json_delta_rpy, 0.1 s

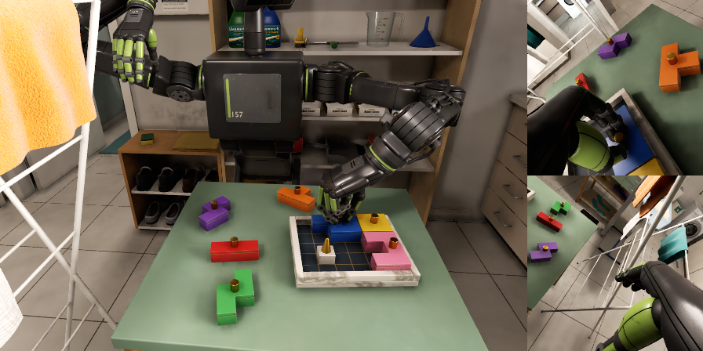R 268 -225 282, 0 0 -100, 100 1 0, 96, tips 15 -12 123, 21 106 124, 4 106 125, -13 107 122, -28 104 102. L 496 218 55, -3 -2 -100, -3 100 -2, 9, tips 15 -29 124, 24 -55 126, 6 -51 125, -10 -43 58, -22 -41 52. Base. Camera 1072 142 446, -88 -10 -47, -11 99 -2

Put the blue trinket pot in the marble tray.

{"left": {"grip": 0.22, "thumb": {"thumb_x": 0.2, "thumb_y": 1.8, "thumb_z": 0.1}, "index": {"index_x": -0.1, "index_y": -6.3, "index_z": 0.2}, "middle": {"middle_x": 0.0, "middle_y": -8.4, "middle_z": 0.1}, "ring": {"ring_x": 0.1, "ring_y": -0.3, "ring_z": 1.5}, "little": {"little_x": -0.2, "little_y": 0.0, "little_z": 2.1}}}
